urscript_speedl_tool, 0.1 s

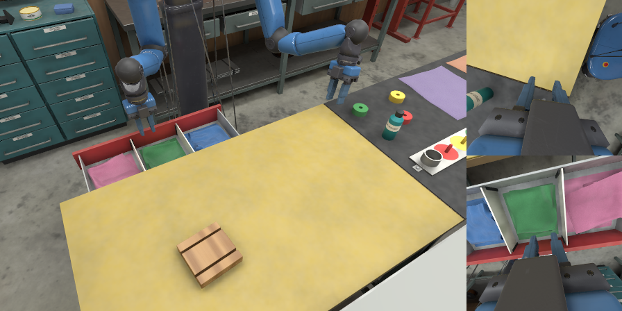R -297 714 793, 4 100 -5, -87 1 -49, 28. L 365 657 896, -13 95 -29, -55 17 82, 37. Base. Camera 1564, 0 73 68, 100 0 0

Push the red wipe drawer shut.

speedl(in_tool([-0.134, -0.185, 0.025, -0.01, -0.26, 0.01]), a=5) # right
rq_move(247) # right
speedl(in_tool([0.000, 0.000, 0.000, 0.00, 0.00, 0.00]), a=5) # left
rq_move(154) # left
set_base([0.000, 0.000, 0.00])
